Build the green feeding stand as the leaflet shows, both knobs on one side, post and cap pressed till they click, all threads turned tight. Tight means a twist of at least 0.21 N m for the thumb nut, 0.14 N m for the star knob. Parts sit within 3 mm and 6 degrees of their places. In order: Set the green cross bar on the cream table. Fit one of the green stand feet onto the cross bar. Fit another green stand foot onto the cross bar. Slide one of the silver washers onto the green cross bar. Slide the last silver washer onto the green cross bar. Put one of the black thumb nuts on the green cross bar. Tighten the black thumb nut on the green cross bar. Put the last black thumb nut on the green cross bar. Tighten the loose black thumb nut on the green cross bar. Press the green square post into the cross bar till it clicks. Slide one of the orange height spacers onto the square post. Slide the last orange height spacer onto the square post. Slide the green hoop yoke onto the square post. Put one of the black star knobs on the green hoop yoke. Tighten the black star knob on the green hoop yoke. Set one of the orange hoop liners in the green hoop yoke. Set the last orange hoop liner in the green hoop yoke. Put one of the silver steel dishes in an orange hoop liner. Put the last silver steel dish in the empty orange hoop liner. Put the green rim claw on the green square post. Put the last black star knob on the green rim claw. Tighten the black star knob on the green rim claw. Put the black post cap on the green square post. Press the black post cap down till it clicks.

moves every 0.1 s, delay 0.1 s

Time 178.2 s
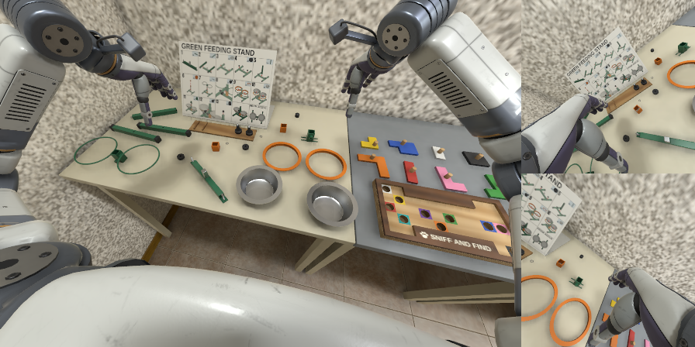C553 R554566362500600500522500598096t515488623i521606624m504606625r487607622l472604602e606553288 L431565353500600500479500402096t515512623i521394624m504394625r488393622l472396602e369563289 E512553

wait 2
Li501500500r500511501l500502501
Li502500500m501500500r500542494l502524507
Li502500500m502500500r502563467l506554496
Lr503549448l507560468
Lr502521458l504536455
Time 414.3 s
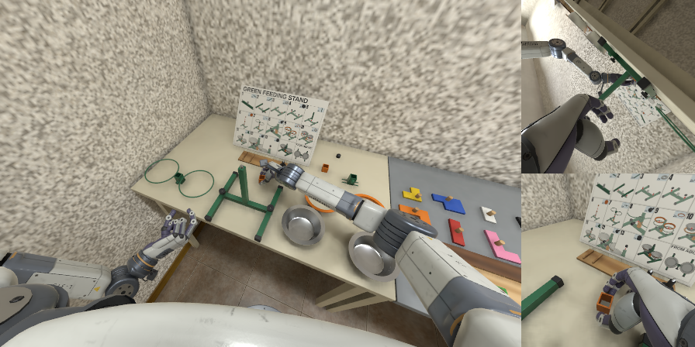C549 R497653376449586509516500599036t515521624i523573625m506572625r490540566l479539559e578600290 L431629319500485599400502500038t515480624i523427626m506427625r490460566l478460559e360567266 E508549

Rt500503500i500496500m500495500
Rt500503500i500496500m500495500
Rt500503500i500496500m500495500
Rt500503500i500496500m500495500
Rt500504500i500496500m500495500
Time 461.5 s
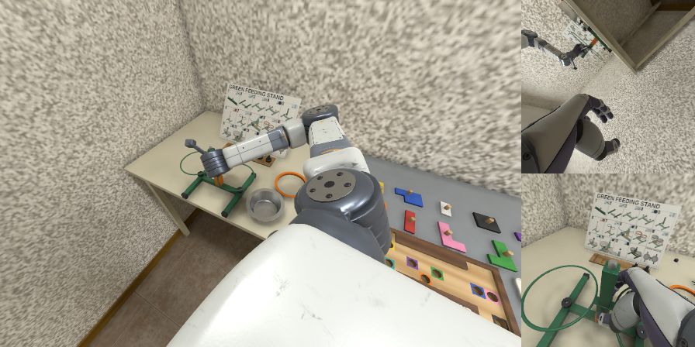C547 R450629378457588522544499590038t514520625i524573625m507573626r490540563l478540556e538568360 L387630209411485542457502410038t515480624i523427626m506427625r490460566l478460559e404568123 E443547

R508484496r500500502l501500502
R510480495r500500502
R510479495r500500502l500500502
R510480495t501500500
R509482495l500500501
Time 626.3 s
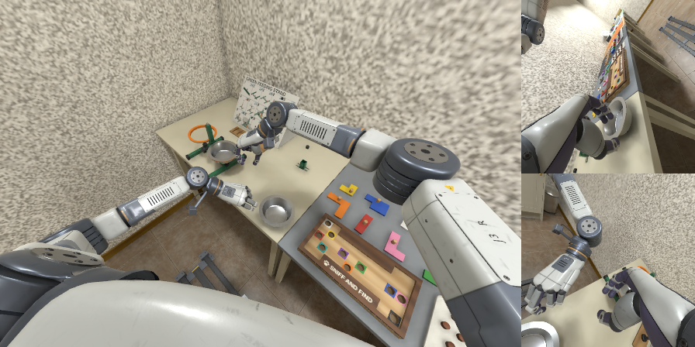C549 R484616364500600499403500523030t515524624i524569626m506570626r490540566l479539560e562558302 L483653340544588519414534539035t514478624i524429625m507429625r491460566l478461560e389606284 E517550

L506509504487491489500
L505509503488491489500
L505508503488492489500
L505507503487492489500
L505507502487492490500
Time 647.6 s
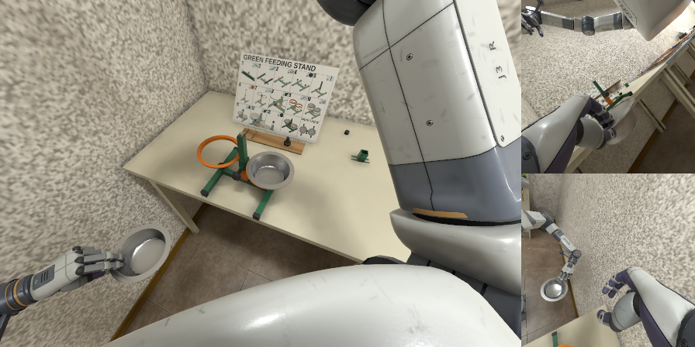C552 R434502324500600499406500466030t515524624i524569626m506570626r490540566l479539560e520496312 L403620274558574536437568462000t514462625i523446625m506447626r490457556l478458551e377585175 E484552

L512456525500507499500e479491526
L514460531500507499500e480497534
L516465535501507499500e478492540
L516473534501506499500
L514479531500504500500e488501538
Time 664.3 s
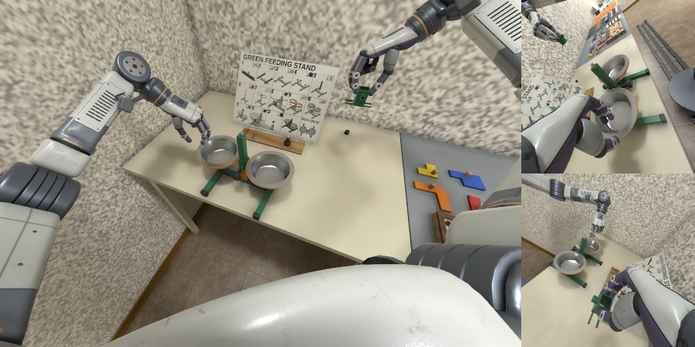C552 R559556367491597478406499535022t515526624i524563625m506563626r490543556l478542551e615537302 L443594359500600500400500503030t515476625i524430625m507430625r490460566l479461560e395566289 E484552

R450484488e491489509
R449487488500501500500e489490511
R449491488500502500500e488490511
R448493488
R447497488500501501500
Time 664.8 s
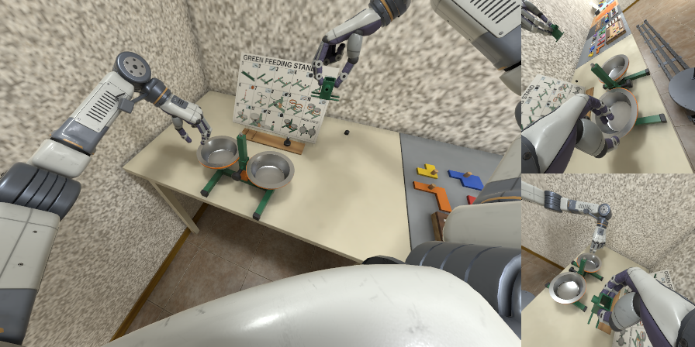C552 R531549361490597478407499537022t515526624i524563625m506563626r490543556l478542551e608531308 L443595359499600500400499503030t515476625i524430625m507430625r490460566l479461560e395566289 E484552

R447500488500501501500
R448504488500502501500
R448508488e479491515
R450513488500501501500e479491514
R451518488500502501500e477494515
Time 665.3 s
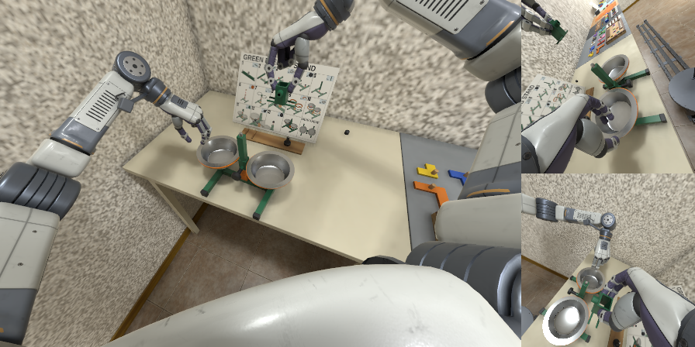C552 R502551354489597478408498539022t515526624i524563625m506563626r490543556l478542551e597527317 L443594359499600500400499503030t515476625i524430625m507430625r490460566l479461560e395566289 E484552

R456526489e478500515
R462530491500502500500e480502513
R475529494e487504509
R486526496501501501500e494506505
R494520498501501501500
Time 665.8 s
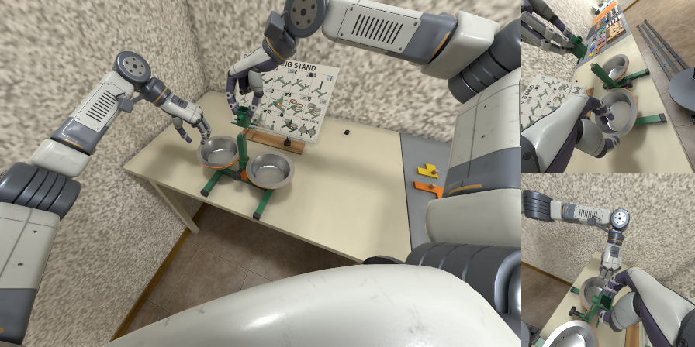C552 R483565349488597478409498542022t515526624i524563625m506563626r490543556l478542551e588528323 L443594359500600500400500503030t515476625i524430625m507430625r490460566l479461560e395566289 E484552

R498514499
R499507500
hold
hold
hold
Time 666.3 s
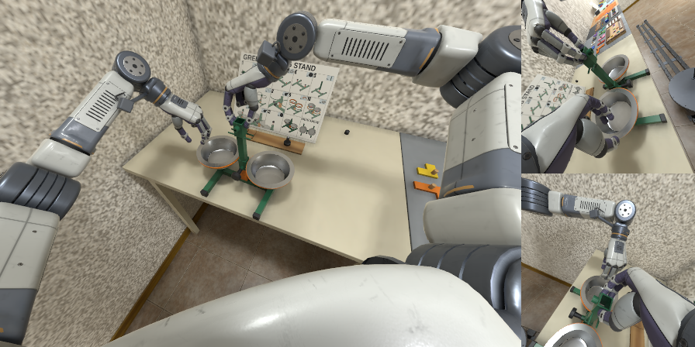C552 R481570349488597479409497542022t515526624i524563625m506563626r490543556l478542551e588529323 L443594359500600500400500503030t515476625i524430625m507430625r490460566l479461560e395566289 E484552

hold
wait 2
R500503501502501499500
R500506501503501498500
R499506500
R499505500
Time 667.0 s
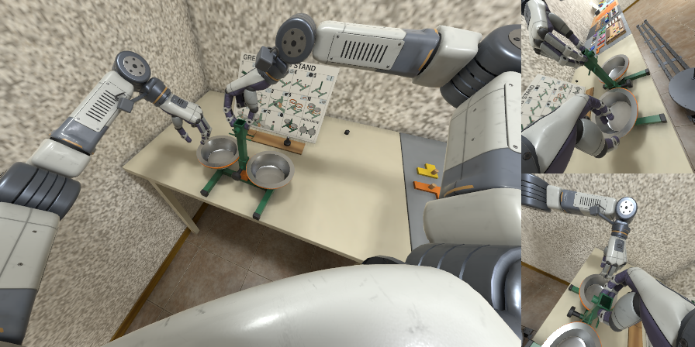C552 R481572349489598482410498543022t515526624i524563625m506563626r490543556l478542551e587529324 L443594359500600500400500503030t515476625i524430625m507430625r490460566l479461560e395566289 E484552

R500504500
hold
hold
hold
R500504500
R500508500
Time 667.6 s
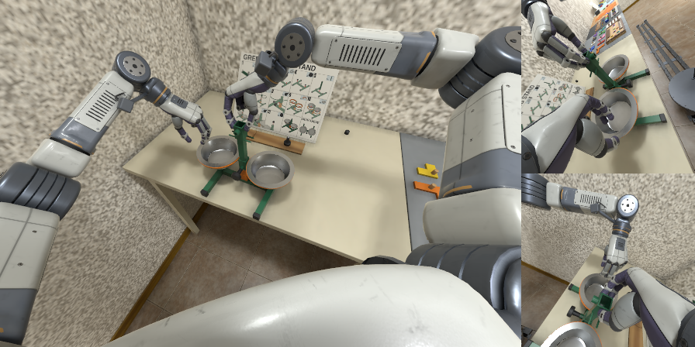C552 R481574349489598482410498543022t515526624i524563625m506563626r490543556l478542551e587530324 L443594359500600500400500503030t515476625i524430625m507430625r490460566l479461560e395566289 E484552

R501513500t503517496
R501517500
R500519500
R500520499
R500519499e500504501
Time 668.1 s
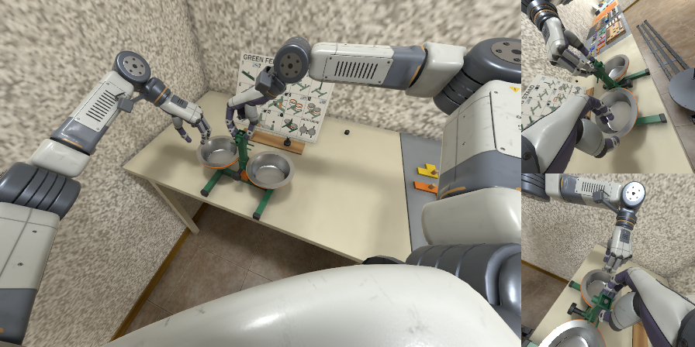C552 R481583349489598482410498543022t515526624i524563625m506563626r490543556l478542551e588534324 L443594359500600500400500503030t515476625i524430625m507430625r490460566l479461560e395566289 E484552

R500519499
R500519499
R500518500
R501516500
R500513499
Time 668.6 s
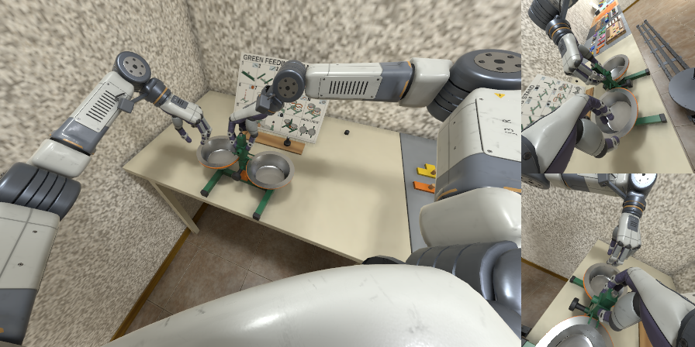C552 R481593349489598482410498543022t515527624i524564625m506564626r490543556l478542551e587537325 L443595359500600500400500503030t515476625i524430625m507430625r490460566l479461560e395566289 E484552

R500509499
R500505500t502513496i498494498m500494497
R500502500t501504499i499498499m500498499
Rt500499500i500501500m500501500
Rt500497500i501503500m500503500
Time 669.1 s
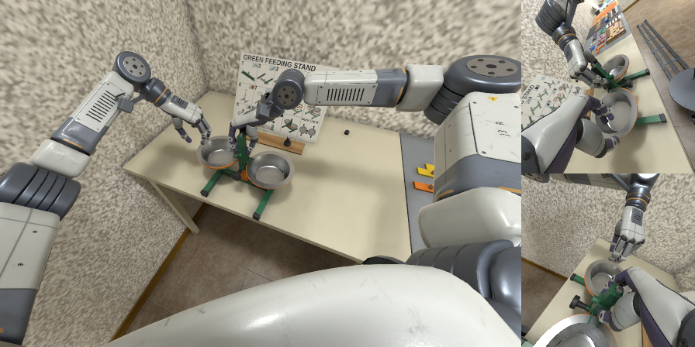C552 R481596349489598482410498543024t515525624i524565625m507565626r490543556l478542551e587538326 L443595359500600500400500503030t515476625i524430625m507430625r490460566l479461560e395566289 E484552

Rt500495500i501505500m500505500
Rt500495500i500506500m500507500r500498504l500499504
R500500500t500499500m500505500r500499503l500499503
Rr500498506l501498506
R500499500t500496500i500506500m500505499r500499504l500499503
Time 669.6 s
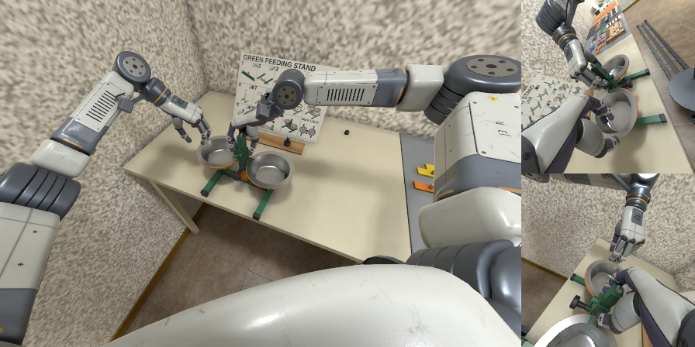C552 R481596349489598482410498543035t515521624i524571625m507572626r490541560l478540555e587538326 L443594359500600500400500503030t515476625i524430625m507430625r490460566l479461560e395566289 E484552

R501495501r500500504l500500503
R501489501r500500502l500500502
R501482502r500500502
R502477503r500500502l501500501e500489498
R502475503r500500502l501500501e502488497
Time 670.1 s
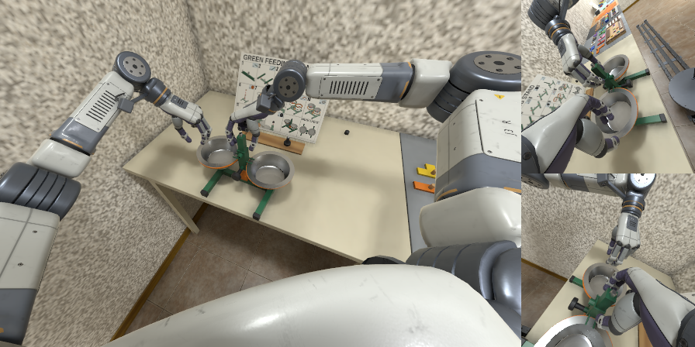C552 R482588350489598482410498543045t515517624i524577625m507576625r490541565l478540559e588536325 L443594359500600500400500503030t515476625i524430625m507430625r490460566l479461560e395566289 E484552

R502474503r500499501e502489497
R502474502
R502476502
R501481503
R501486502
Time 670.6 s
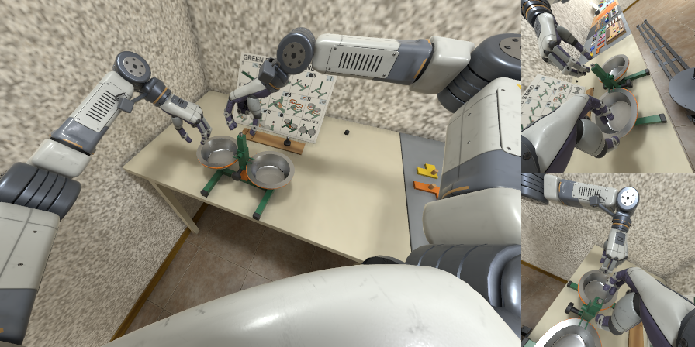C552 R483575352489598482410498543045t515517624i524577625m507576625r490540566l479539559e588531324 L443594359500600500400500503030t515476625i524430625m507430625r490460566l479461560e395566289 E484552

hold
R500498500
hold
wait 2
R505498506502499499500t500505500i499495500m500496500
R512497513503499498500
